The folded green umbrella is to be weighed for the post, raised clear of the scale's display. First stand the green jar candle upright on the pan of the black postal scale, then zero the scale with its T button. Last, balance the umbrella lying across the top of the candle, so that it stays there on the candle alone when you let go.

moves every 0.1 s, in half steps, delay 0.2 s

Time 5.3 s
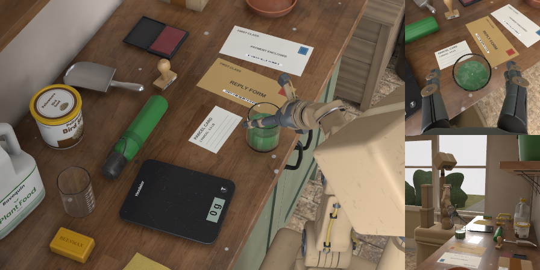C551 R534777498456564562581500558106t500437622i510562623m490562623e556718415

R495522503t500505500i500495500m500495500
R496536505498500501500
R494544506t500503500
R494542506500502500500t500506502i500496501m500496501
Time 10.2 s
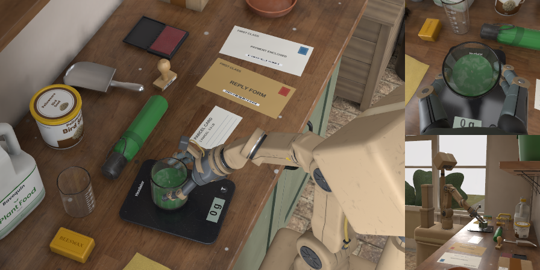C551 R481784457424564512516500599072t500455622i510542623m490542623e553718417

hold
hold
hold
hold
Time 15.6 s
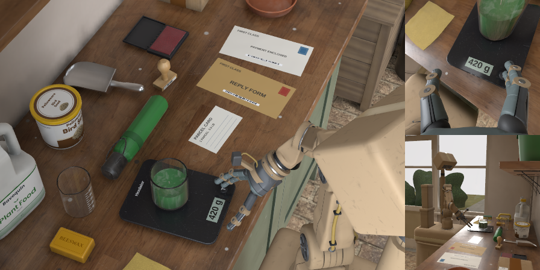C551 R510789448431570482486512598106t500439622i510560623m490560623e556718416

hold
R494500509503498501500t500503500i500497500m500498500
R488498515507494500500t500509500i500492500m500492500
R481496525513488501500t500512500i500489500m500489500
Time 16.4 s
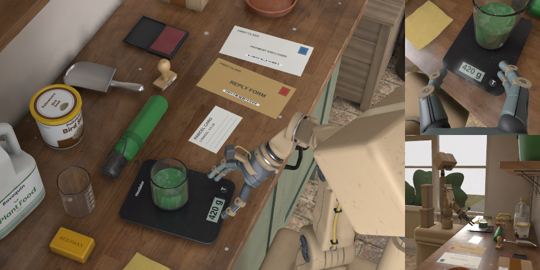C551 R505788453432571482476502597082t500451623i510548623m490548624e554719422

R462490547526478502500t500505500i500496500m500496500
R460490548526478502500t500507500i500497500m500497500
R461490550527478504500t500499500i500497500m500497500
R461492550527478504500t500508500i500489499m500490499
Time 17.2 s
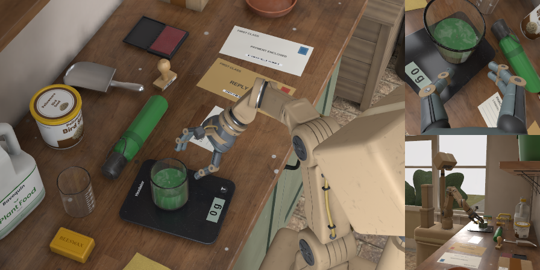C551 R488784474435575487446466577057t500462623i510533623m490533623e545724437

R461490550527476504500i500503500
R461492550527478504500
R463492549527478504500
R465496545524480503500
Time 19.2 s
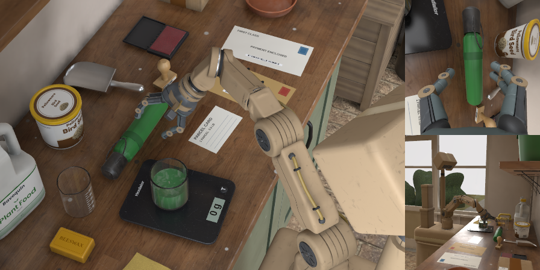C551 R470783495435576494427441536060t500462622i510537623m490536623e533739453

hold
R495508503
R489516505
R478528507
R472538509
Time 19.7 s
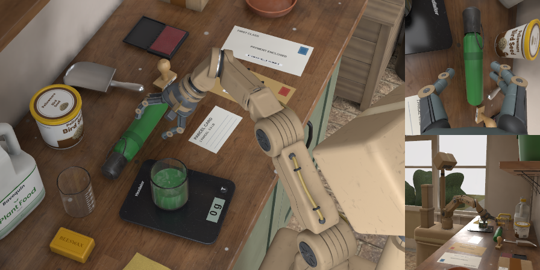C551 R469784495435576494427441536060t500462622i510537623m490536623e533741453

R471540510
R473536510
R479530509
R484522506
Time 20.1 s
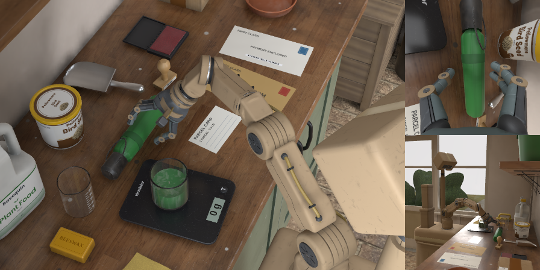C551 R463792497436576494427441536060t500462622i510537623m490536623e528748456

R491512504
hold
hold
hold
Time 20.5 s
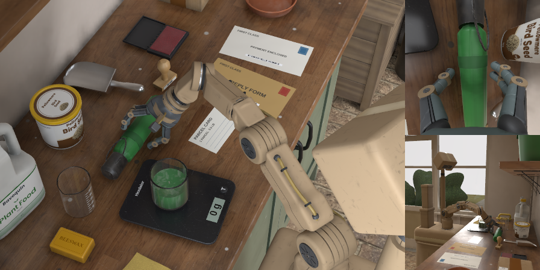C551 R460796498435576494427441536060t500462622i510537623m490536623e527751458

hold
Rt500503500i500497500m500497500
Rt500509500i500492500m500492500
Rt500512500i500488500m500488500
Rt500512500i500488500m500488500
Rt500504499i500498499m500497499
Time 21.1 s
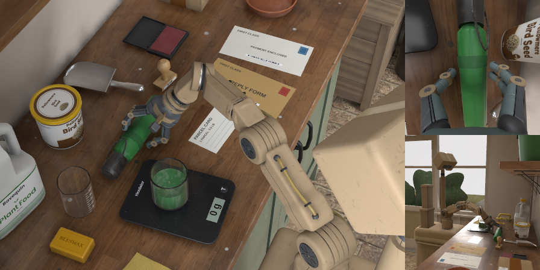C551 R460796498435576494427441536047t500469622i510530623m490531623e527751457

Rt500512497i500492498m500490498
Rt500522493i500485496m500482496
Rt500523493i500483496m500481496
R501500502t500525492i500480495m500477494
R506492498i500480495
R511482495
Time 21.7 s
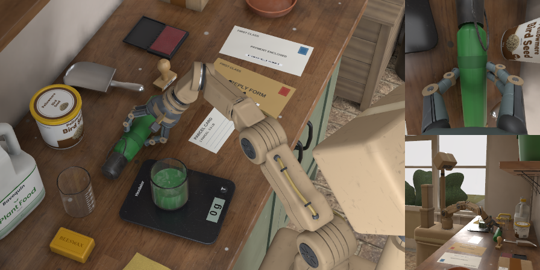C551 R460796498435576494427441536042t500472622i510528623m490530623e527751457

R519464485500502500500
R527448472500506500500
R533432459500510500500
R534424446500512500500
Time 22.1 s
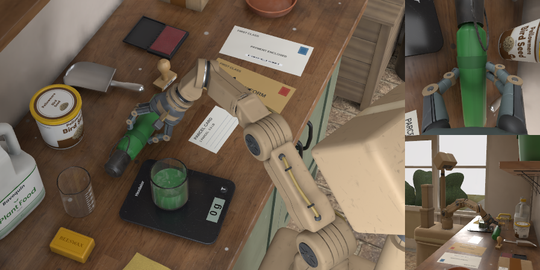C551 R464789495435576495428441537042t500472622i510527623m490529623e530742453

R532426436500516500500
R531430427500520500500
R532436419500520500500
R533442416499520498500
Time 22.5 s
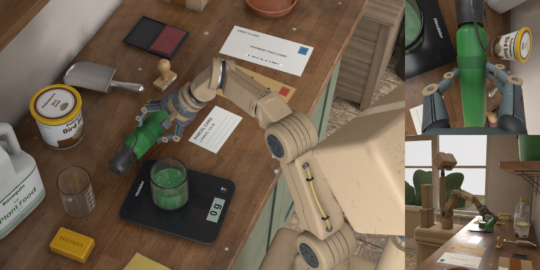C551 R471773481435576504434441546042t500472622i510527623m490529623e540725436

R532456419499518498500
R531470424498516501500
R526490437498514501500
R518506455499510498500
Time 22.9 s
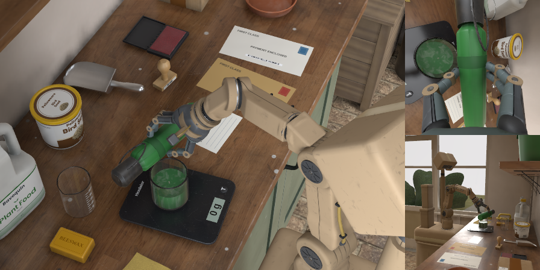C551 R478764465436576513440441554042t500472622i510527623m490529623e549719422

R510518475
R503522491497502499500
R502512499
R501502502500500500500
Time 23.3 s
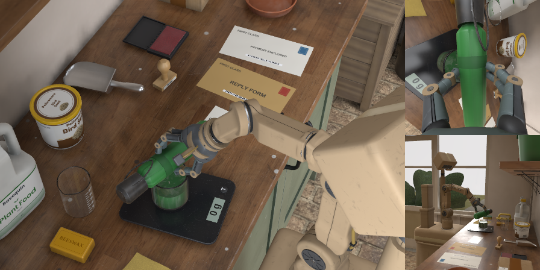C551 R481766456437576516444441558042t500472622i510527623m490529623e557718413

hold
hold
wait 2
R499500503
R498500504
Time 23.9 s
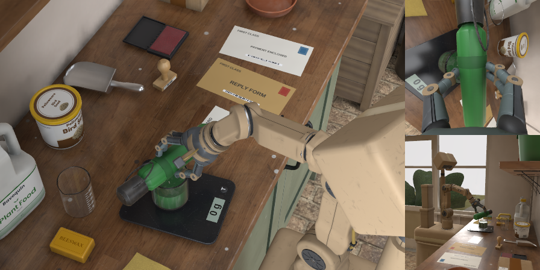C551 R482767456437576517444441558042t500472622i510527623m490529623e558718413

hold
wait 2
R501500502
R501506502
R502510503
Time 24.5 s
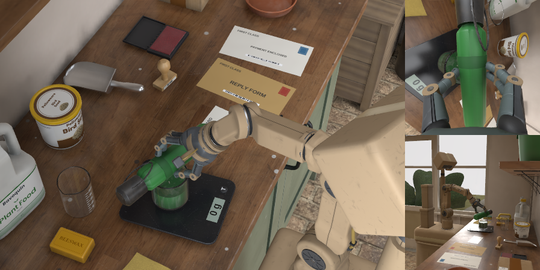C551 R481767456437576516444441558042t500472622i510527623m490529623e557718413

R502510503
R501510502
R499500503
R499498503
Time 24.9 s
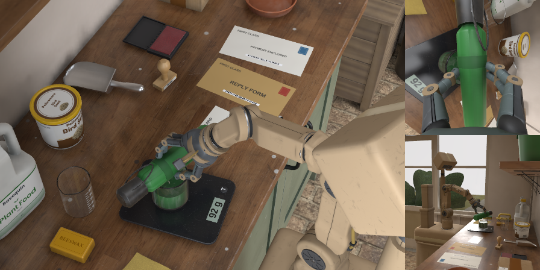C551 R481769457437576517444441558042t500472622i510527623m490529623e557718413

hold
hold
hold
hold
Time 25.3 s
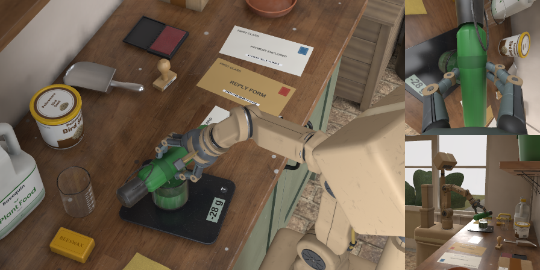C551 R481769457437576517444441558042t500472622i510527623m490529623e557718413

hold
Rt500520494i500484496m500482496
Rt500508498i500494499m500493499
Rt500499500i500501500m500501500
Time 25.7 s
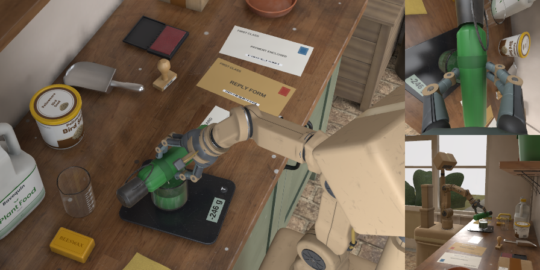C551 R482769456437576517444441558042t500472622i510527623m490529623e557718413

Rt500499500
Rt500499500i500502500m500502500
R498502501t500499500i500502500m500502500
Rt500497500i500504500m500504500
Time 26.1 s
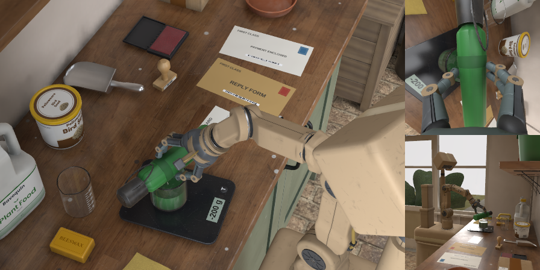C551 R482768456437576517444441558046t500470622i510529623m490531623e557718413

hold
Rt500497500m500502500
Rm500499500
Rm500499500
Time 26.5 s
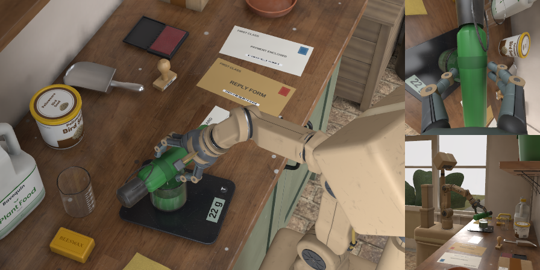C551 R481769456437576517444441558052t500467622i510532623m490534623e557718413

R503494501
R506488498
R512478492
R514470486
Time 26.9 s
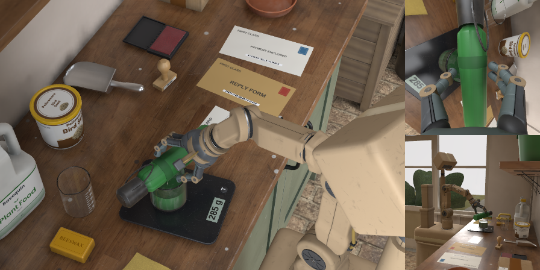C551 R482768456437576517444441558053t500466622i510533623m490534623e558718413

R521460481
R527452480
R534450482
R538450485499500498500
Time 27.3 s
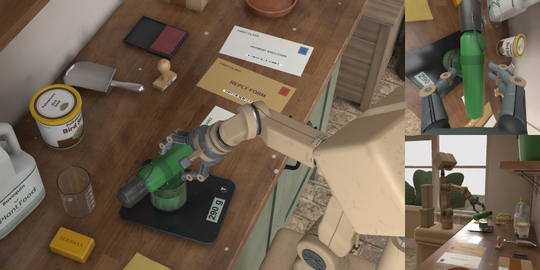C551 R486760452437576517444441558053t500466622i510533623m490534623e563719408

R537454487
R533462492
R519478497
R506494501
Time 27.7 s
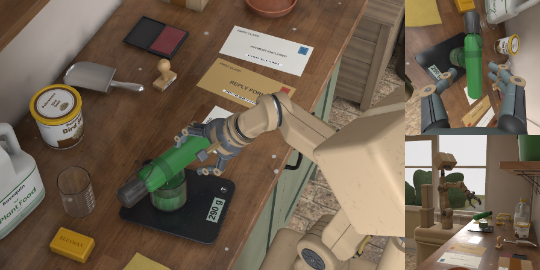C551 R494749448437576517444441558053t500466622i510533623m490534623e567720403

hold
hold
hold
hold
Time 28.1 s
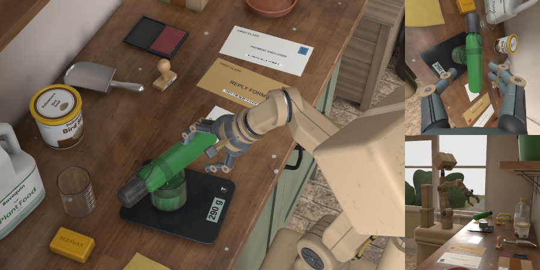C551 R496748448437576517444441558053t500466622i510533623m490534623e568720403

hold
hold
hold
hold
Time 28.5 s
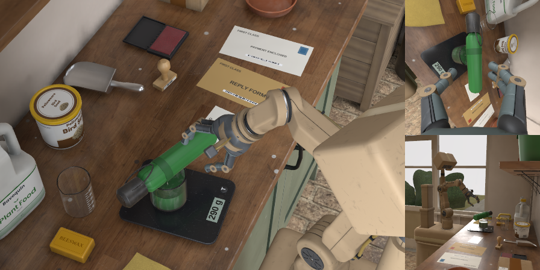C551 R496748448437576516444441558053t500466622i510533623m490534623e568720403

hold
hold
hold
hold
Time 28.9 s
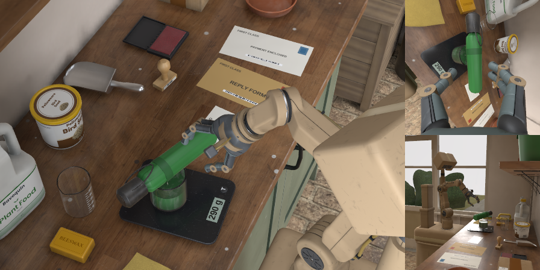C551 R496748448437576516444441558053t500466622i510533623m490534623e568720403

done
